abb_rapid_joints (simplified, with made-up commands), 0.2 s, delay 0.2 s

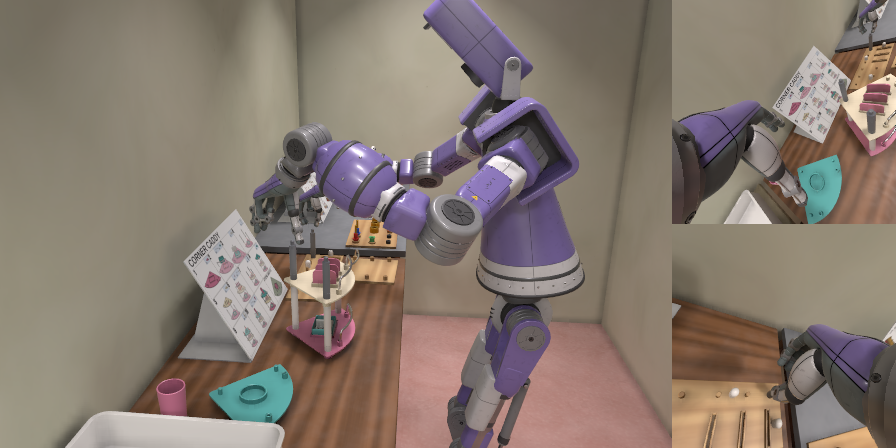R joints 45 42 -25 65 31 -60 30, 560 -445 940, 0 1 -100, 90 -43 -1, 33, tips 15 23 124, 23 71 125, 7 70 126, -10 40 66. L joints 61 62 -30 96 82 -82 -11, 477 317 1173, 0 0 -100, -82 57 0, 96, tips 15 12 123, 24 -105 124, 6 -106 125, -10 -41 66. Torso joints 540. Base. Camera 202 1408 1566, 14 -94 -32, -99 -14 -1
T_ROB_R: MoveAbsJ [44.9,42.5,-25.4,65.1,31.0,-60.0,30.1], v10, fine, tool0;
T_ROB_R: g_MoveTo 32.6;
T_ROB_R: Set_thumb [15.2,22.8,124.5];
T_ROB_R: Set_index [23.3,70.7,125.5];
T_ROB_R: Set_middle [6.7,70.0,125.7];
T_ROB_R: Set_ring [-9.9,40.5,65.5];
T_ROB_L: MoveAbsJ [61.4,61.5,-30.3,96.1,82.5,-81.6,-11.2], v10, fine, tool0;
T_ROB_L: g_MoveTo 96.0;
T_ROB_L: Set_thumb [15.0,12.3,122.9];
T_ROB_L: Set_index [23.7,-105.4,124.4];
T_ROB_L: Set_middle [6.4,-106.2,125.3];
T_ROB_L: Set_ring [-10.3,-40.5,65.5];
Set_torso [540.2];
Set_base [0.0,0.0,0.0];

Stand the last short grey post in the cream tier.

T_ROB_R: MoveAbsJ [48.2,41.5,-24.7,53.0,31.2,-54.0,26.0], v300, fine, tool0;
T_ROB_R: g_MoveTo 32.8;
T_ROB_R: Set_thumb [15.0,22.2,124.4];
T_ROB_R: Set_ring [-9.9,40.6,65.0];
T_ROB_L: Set_thumb [15.0,12.4,123.3];
T_ROB_L: Set_index [23.7,-106.0,124.5];
T_ROB_L: Set_middle [6.4,-106.3,125.3];
T_ROB_L: Set_ring [-10.4,-40.5,65.6];
Set_base [-0.1,0.1,0.0];
